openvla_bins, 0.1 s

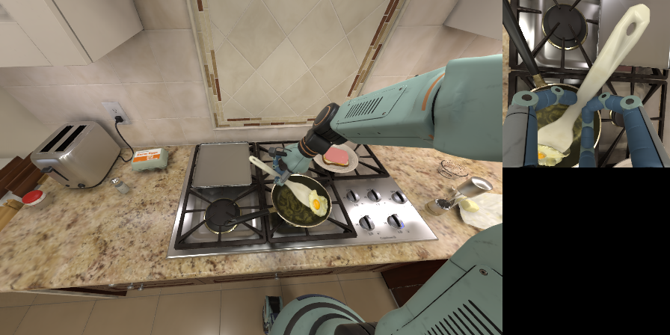R 92 26 581, -40 50 77, 35 -69 63, 10, tips 0 -23 133, 5 6 132, -5 6 133. Base. Head 5 50. Camera 635, 0 -64 -77

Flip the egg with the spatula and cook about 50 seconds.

130 126 125 130 125 131 17 128 128 128 128 128 128 128 128 128 128 128 128 128 128
